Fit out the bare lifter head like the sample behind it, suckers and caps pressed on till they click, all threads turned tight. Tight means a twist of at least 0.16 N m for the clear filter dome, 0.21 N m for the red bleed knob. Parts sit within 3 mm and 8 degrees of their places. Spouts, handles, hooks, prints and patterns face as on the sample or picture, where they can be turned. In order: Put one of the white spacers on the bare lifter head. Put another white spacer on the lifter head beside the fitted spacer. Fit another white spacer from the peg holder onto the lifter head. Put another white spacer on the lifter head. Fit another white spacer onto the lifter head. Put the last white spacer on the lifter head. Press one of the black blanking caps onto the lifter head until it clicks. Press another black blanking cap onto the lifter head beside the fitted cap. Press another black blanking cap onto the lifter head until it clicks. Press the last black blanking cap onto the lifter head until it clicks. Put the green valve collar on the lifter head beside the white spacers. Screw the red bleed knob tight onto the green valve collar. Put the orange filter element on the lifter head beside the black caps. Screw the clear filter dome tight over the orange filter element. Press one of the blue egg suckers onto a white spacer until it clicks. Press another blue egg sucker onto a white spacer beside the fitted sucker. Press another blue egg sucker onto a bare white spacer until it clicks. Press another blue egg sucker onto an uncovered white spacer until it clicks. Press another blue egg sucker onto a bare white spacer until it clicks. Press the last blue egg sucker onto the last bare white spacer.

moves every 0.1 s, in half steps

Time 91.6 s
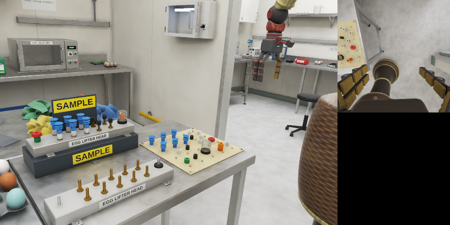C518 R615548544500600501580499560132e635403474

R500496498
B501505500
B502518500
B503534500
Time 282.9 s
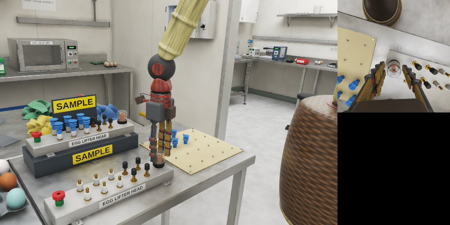C518 R497594445500600501451500413049e550435431

hold
R504496500500500500460
R504496500500502500460
R504496500500502500460
hold
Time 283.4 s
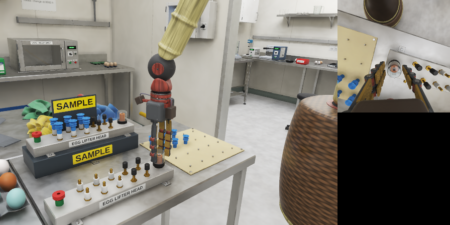C518 R497594445500600500451501413049e550435431

hold
R502498500500500502460
R502498500500500502460
R504498502500500500500
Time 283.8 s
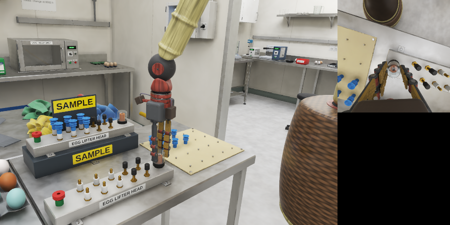C518 R497594445500600500451500413036e550435431

hold
hold
hold
hold
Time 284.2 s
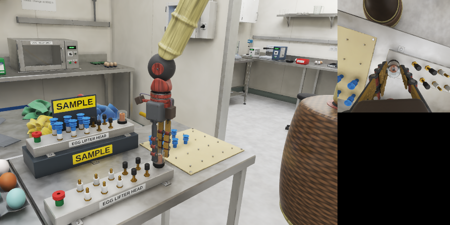C518 R497594445500600500451500413035e550435431

hold
hold
R504498502500546500500
R504498502500592500500
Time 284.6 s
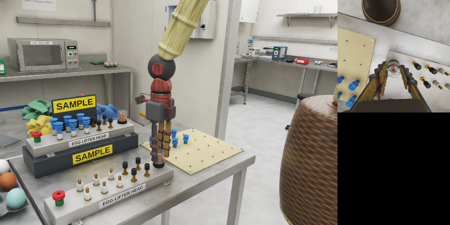C518 R497594445500600500441500419035e550435431

R506498502502612500500
R504498502502614498500
R504498502502614498500
R504498502502616498500
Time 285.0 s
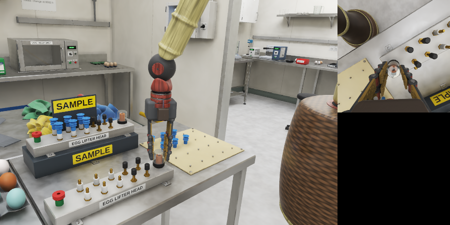C518 R497594445499600500401499487035e550435431

R504498502502616498500
R504498502502614498500
R504498502502614498500
R504498502500614498500
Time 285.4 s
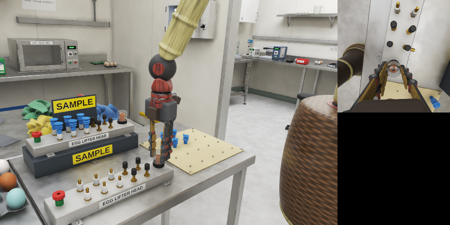C518 R497594445499600500424499565035e550435431

R504498500500614498500
R504498500500616498500
R504498502500616498500
R502498502500614498500
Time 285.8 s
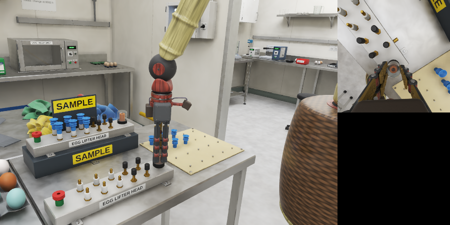C518 R497594445499600500487500599035e550435431

R502498502500614498500
R502498502500614498500
R502498502500614500500
R502498502502614500500
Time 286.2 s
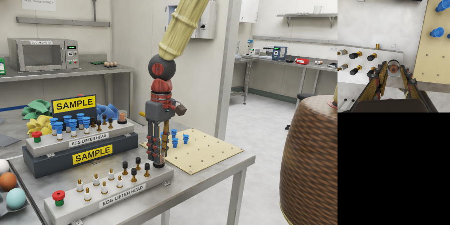C518 R497594445500600500564500577035e550435431

R502498502502614498500
R502498502502614498500
R502498502502614498500
R502498502502614498500
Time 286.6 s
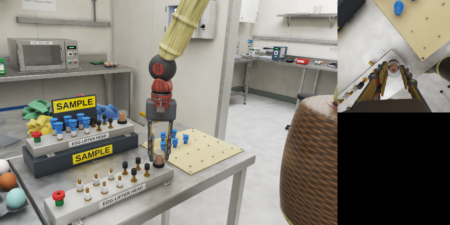C518 R497594445499600499600501505035e550435431

R502498502502614498500
R502498504502612498500
R504498504502612496500
R504498504500614496500
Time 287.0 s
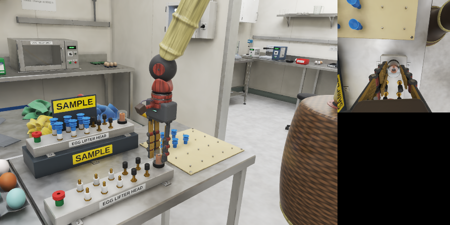C518 R497594445499600500571501430035e550435431

R504498504500614498500
R504498504500606498500
R504498504500568498500
R504498504500526498500
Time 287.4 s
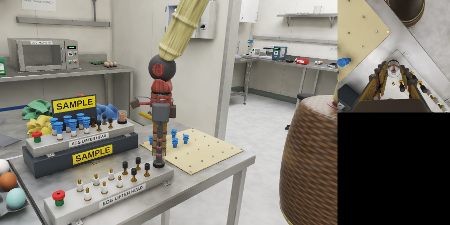C518 R497594445499600500499500400035e550435431

Re486502505
hold
hold
R504498504500500500514
hold
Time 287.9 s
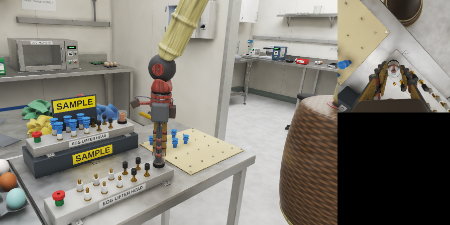C518 R497594445499600500497500400035e549435431

hold
hold
hold
hold
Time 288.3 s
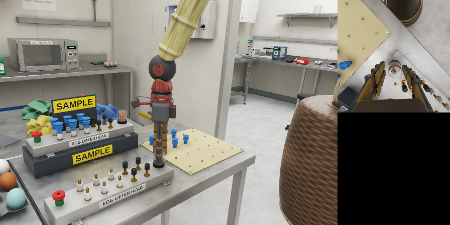C518 R497595446500600500497500400049e549435432

R502494496500492500500
R502494496500454500500
R502496498500412500500
R502496500500390500500
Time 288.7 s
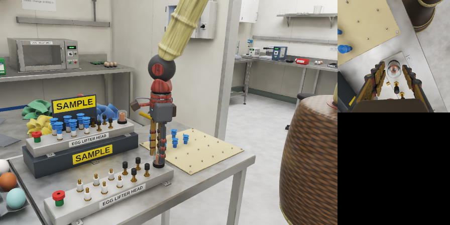C518 R497595445500600500539500408049e549435431

R504496500500388500500
R504496500498388500500
R504496500498388500500
R502496500498386502500
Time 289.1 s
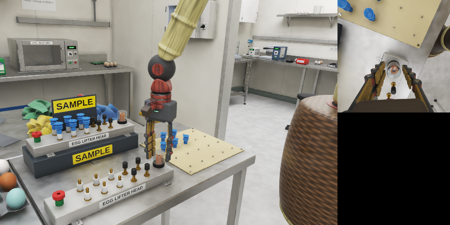C518 R497595445500600500594500466049e549435431

R502496500500386502500
R502496500500386500500
R502496498500388500500
R502496500498388500500
